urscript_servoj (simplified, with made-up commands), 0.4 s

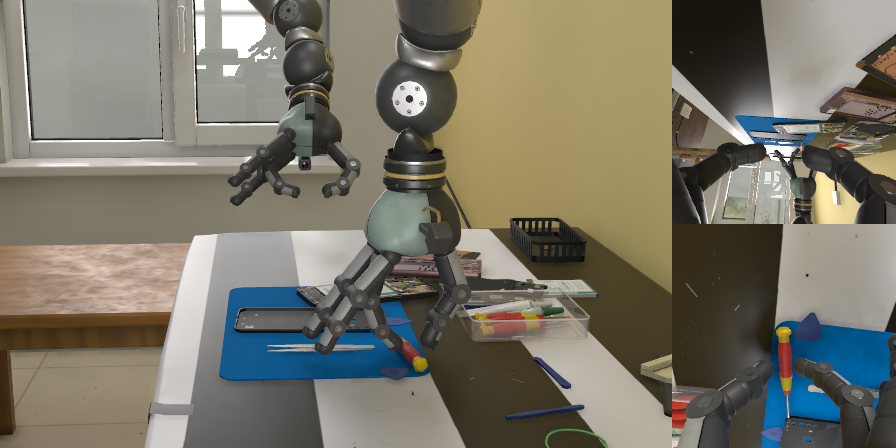R joints 82 27 -118 103 -61 -14 -29, 439 -133 730, 0 -1 -100, -98 -22 0, 18, tips 0 -19 145, 23 95 135, 0 17 147, -23 96 135. L joints 75 81 -118 111 -30 24 -64, 348 270 788, 0 -71 -71, 100 0 0, 29, tips 0 24 129, 23 -102 129, 0 -23 131, -23 -103 129. Torso joints 727. Base. Camera 321 -1054 1051, 4 97 -22, 100 -4 0
right: servoj([1.4296, 0.4758, -2.0603, 1.7896, -1.0573, -0.2454, -0.5102])
right: rq_move(218)
right: set_thumb([0.000, -0.019, 0.145])
right: set_index([0.023, 0.095, 0.135])
right: set_middle([0.000, 0.017, 0.147])
right: set_ring([-0.023, 0.096, 0.135])
left: servoj([1.3143, 1.4139, -2.0676, 1.9454, -0.5282, 0.4235, -1.1099])
left: rq_move(196)
left: set_thumb([0.000, 0.024, 0.129])
left: set_index([0.023, -0.102, 0.129])
left: set_middle([0.000, -0.023, 0.131])
left: set_ring([-0.023, -0.103, 0.129])
set_torso([0.727])
set_base([0.000, 0.000, 0.0000])

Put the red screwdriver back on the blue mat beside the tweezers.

right: servoj([1.4512, 0.4869, -2.0487, 1.8164, -1.0798, -0.2351, -0.4941])
right: set_index([0.023, 0.102, 0.129])
right: set_ring([-0.023, 0.102, 0.129])
left: set_index([0.023, -0.102, 0.130])
set_base([0.000, 0.000, -0.0001])
